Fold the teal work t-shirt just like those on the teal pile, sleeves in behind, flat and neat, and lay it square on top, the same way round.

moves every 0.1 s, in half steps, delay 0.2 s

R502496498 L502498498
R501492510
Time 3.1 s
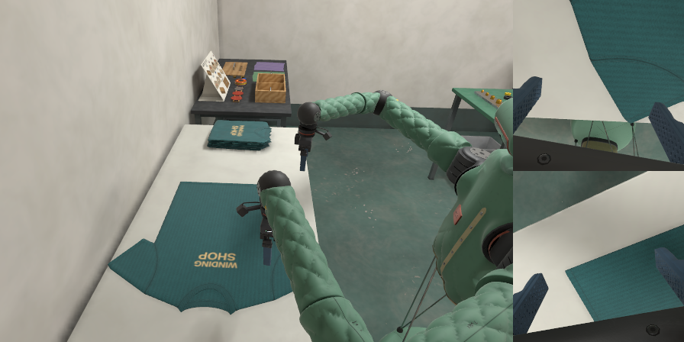C532 R549680555500600500479500402110e647642633 L511679431500600500521500598110e553641313

R501484528
R502476544
R501472552
R498468560
R498466564
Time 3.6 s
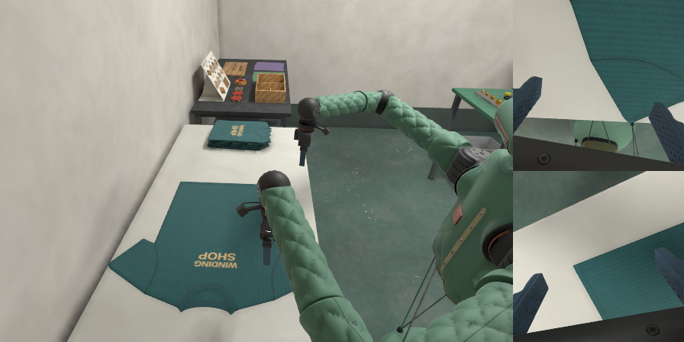C532 R549677562500600500479500402110e650642634 L511679431500600500521500598110e553642313

R498464568e520494506
R499462572e516492503
R499458578e514496503
R498458580e514496503
R498458582
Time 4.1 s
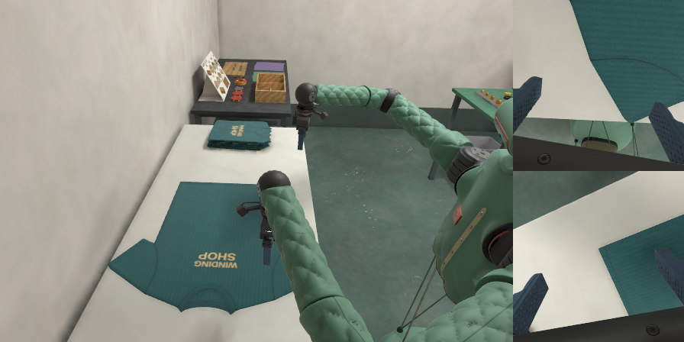C532 R548668581500600499479500402110e658641636 L511679431500600500521500598110e553641313

R498456588
R496454588
R498454590
R498452590e496488498
R499452592e496488498
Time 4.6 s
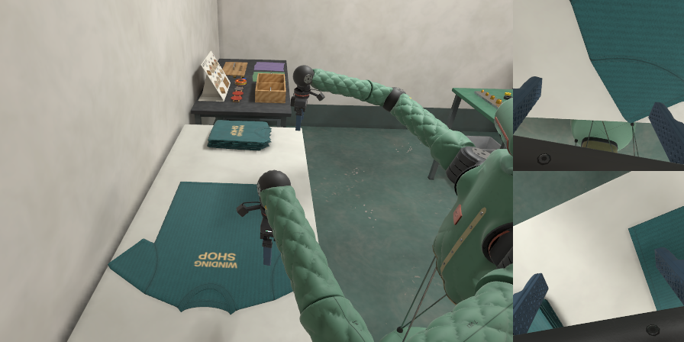C532 R547657605500600499479499402110e663640637 L511679431500600500521500598110e553642313

R499452592e488484495
R499452594
R497450592
R497452592
R498454590
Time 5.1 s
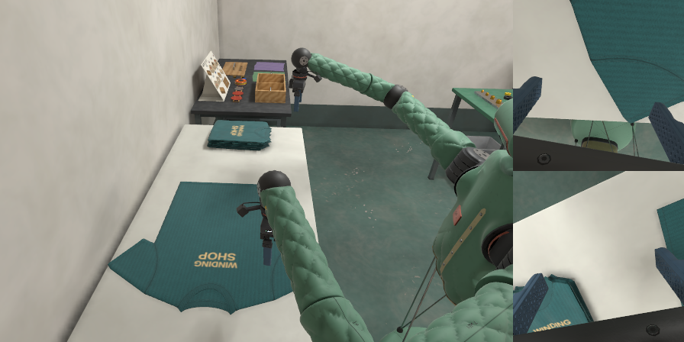C532 R547645630500600499479499402110e665637637 L511679431500600500521500598110e553642313

R496454588
R496454586e465474487
R498454586e459468486
R498456580e457466484
R499460576e458464480
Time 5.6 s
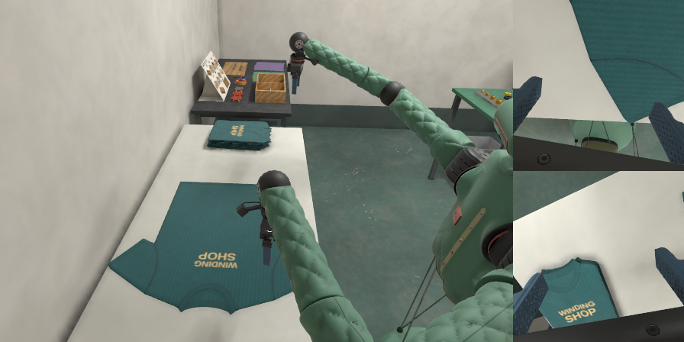C532 R546634655500600499479499402110e660632635 L511679431500600500521500598110e553642313

R497460574e456462476
R498460568e448464475
R498464562e446468473
R499468558e443468470
R497470552
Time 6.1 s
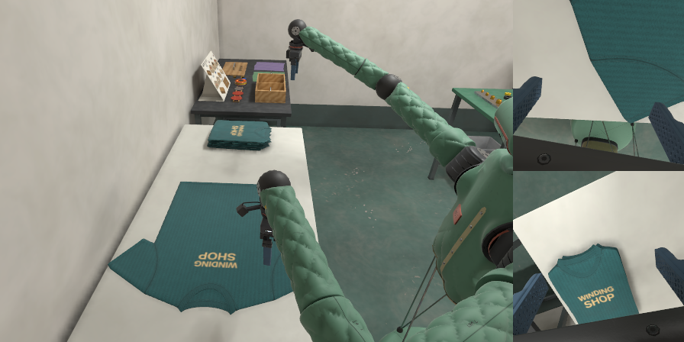C532 R545625675500600499479499402110e653623631 L511679431500600500521500598110e553642312

R498472546
R499480530
R499488510
hold
hold
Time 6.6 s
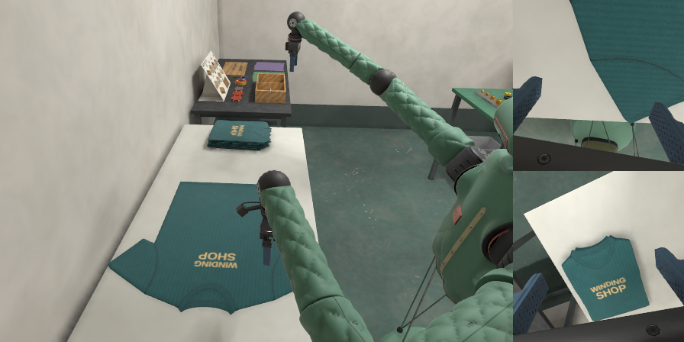C532 R545619688500600499479499402110e643616626 L511679431500600500521500598110e553642312

hold
hold
R503496494
R503494492
R505492492
hold
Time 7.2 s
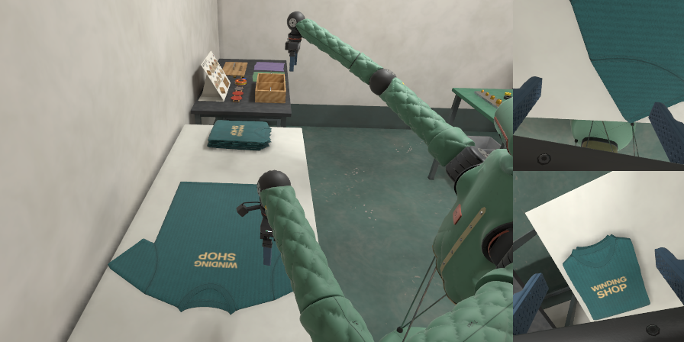C532 R544619688500600500479500402110e643615626 L511679431500600500521500598110e553642312

hold
hold
R500502476499496508500
R500506454501494514500
R503510442500492520500
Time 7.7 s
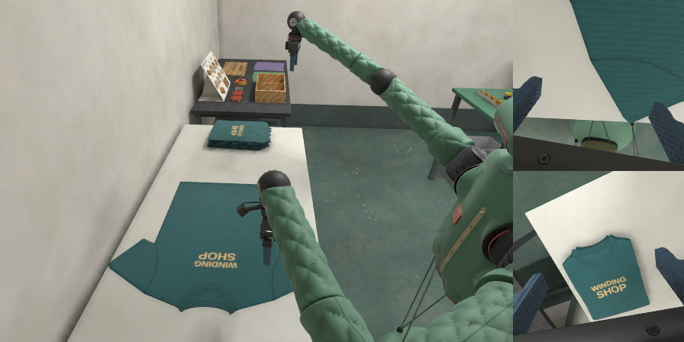C532 R545618687500600500479500402110e643615626 L511679431500600500521500598110e553642312

R500512432498490522500
R499514424498488524500e552538525
R496514415497486528500e558538524
R498514409497486530500
R499516407497486532500
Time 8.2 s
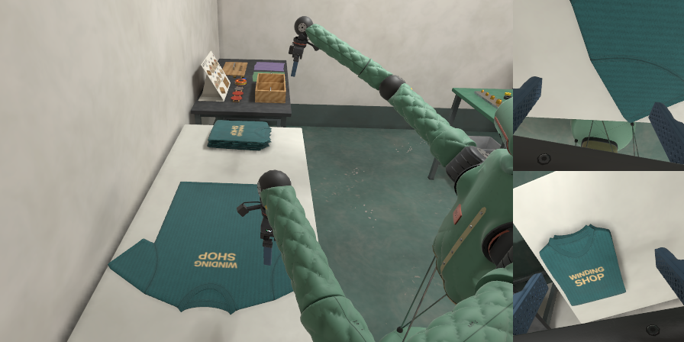C532 R544622675485599500486497401110e660625634 L511679431500600500521500598110e553642312

R499516403497484532500
R499516403497484532500
R497516399497484534500
R497516399497484534500
R499514401497484532500e550522505
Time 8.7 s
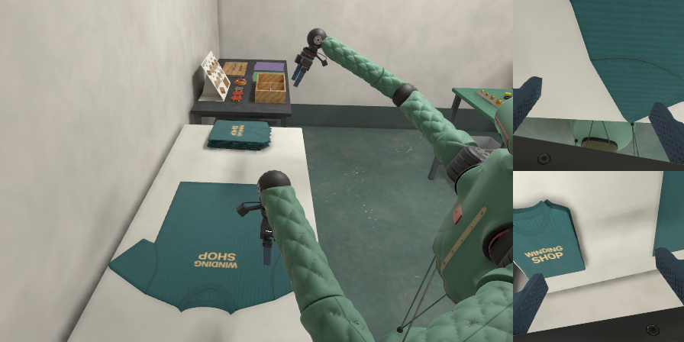C532 R543627649457590495501495400110e678637639 L511679431500600500521500598110e553642312

R499516403497484532500
R501512408497484532500
R502512412497486528500
R502510420500486526500
R501510426500488524500
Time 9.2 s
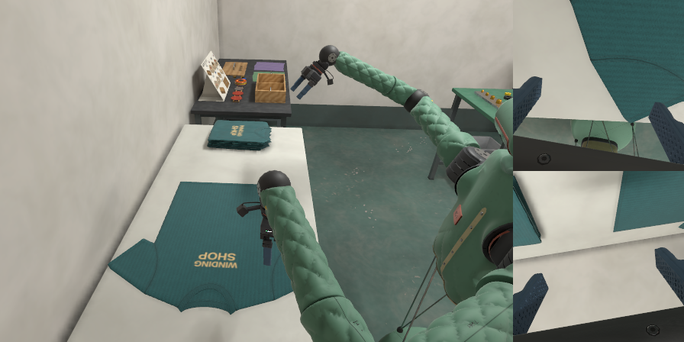C532 R542632624434574486516496401110e693644640 L511679431500600500521500598110e553642313

R500508434498490522500
R501506446498492518500
R503502468499494510500
hold
R502496496
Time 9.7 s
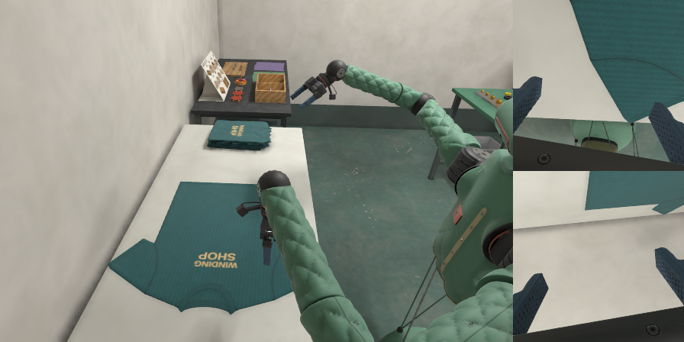C532 R542635607422559479526500403110e701648640 L511679431500600500521500598110e553642313

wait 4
R502496498
hold
R502496498
hold
hold
B502498501
B507492504
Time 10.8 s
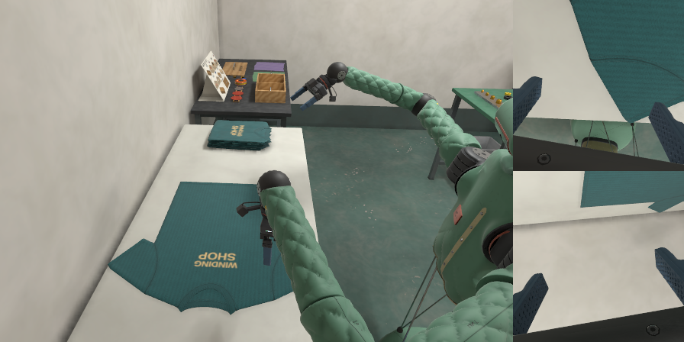C532 R542635606421558478527500404110e701648640 L511679431500600500521500598110e553642313

B513484509
B520476514
B527470517
B532464520
B535461523
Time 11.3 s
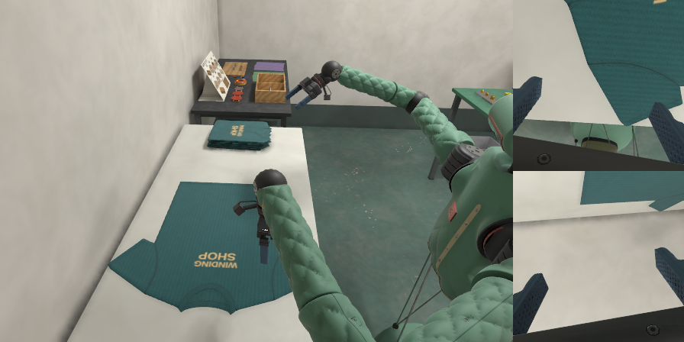C532 R534635608422558476529500404110e692648648 L508679433500600500519500598110e552642317

B537458525
B537458524
B534461522
B532464521
B527470518
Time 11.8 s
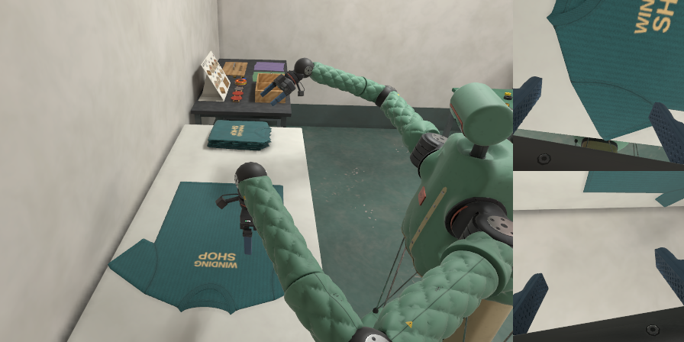C532 R507636619424558470537500407110e662648670 L495679442500600500511500599110e549642329

B521476514
B513485508
R507492495500500502500
hold
R504494496
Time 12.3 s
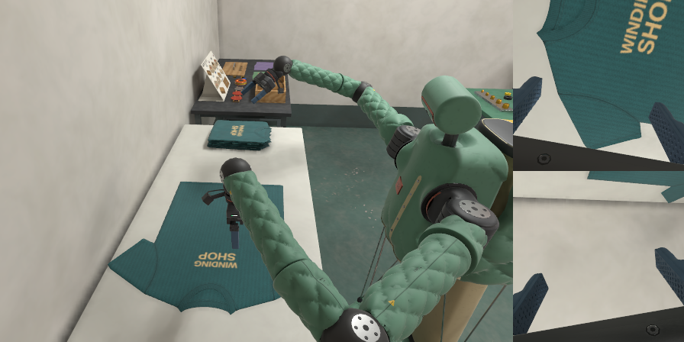C532 R487636624426558465543500410110e639648685 L486679447500600500505500600110e547642336

hold
hold
hold
hold
hold
